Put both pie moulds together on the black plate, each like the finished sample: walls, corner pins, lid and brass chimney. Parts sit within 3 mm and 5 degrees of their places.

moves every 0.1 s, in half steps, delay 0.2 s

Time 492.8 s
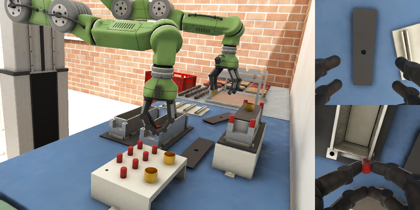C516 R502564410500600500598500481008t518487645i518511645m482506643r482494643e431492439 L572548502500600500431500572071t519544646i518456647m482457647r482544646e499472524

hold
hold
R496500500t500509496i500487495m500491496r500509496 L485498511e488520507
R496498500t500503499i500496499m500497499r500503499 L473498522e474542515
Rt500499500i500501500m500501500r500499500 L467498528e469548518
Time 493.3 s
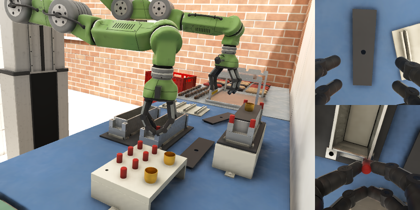C516 R502565410500600500598500481008t518487645i518511645m482506643r482494643e431492439 L572548502500600500431500572071t519544646i518456647m482457647r482544646e499472524

Rt500499500i500501500m500501500r500499500 L470498524e474540515
Rt500498500i500501500m500502500r500498500 L480498514
R498496501t500498500i500502500m500502500r500498500
R500480500t500494500i500506500m500508501r500492501
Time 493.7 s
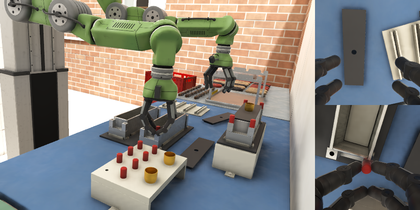C516 R502565410500600500598500481010t518486646i518512646m482507644r482493644e431491439 L568548506500600500431500572071t519544646i518456647m482457647r482544646e492482528

R496462498t500493500i500508500m500511501r500489501
R487450489500504500500i500507501m500511502r500489502 L497498502
R474446478500510500500t500498501m500508502r500492502
R451454459500520500500e476494486
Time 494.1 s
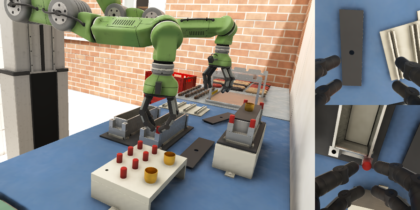C516 R502561409500600500598500481021t518480646i518518646m482514645r482486645e430490439 L567548507500600500431500572071t519544646i518456647m482457647r482544646e492482528

R434466441501528502500i500501500e468502479
R430478434501530502500t500499500i500501500m500502500e467498478 Le505498497
R433486435501528502500m500501500r500499500
R446492450500522500500
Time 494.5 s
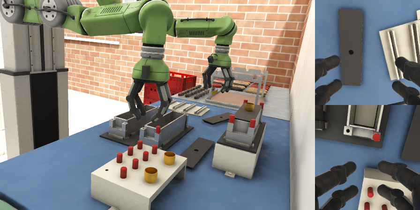C516 R493551401501600500595499467028t518478647i518521647m482521647r482479647e424489437 L566548508500600500431500572071t519544646i518456647m482457647r482544646e492482528

R462494466498516501500
R479496484
hold
hold
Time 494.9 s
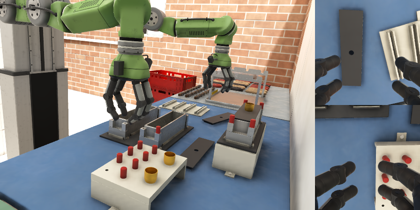C516 R482549390501600500588499452029t518477647i518522647m482522647r482478647e417488434 L566548507500600500431500572071t519544646i518456647m482457647r482544646e492482528

R498498501
hold
hold
B503499500
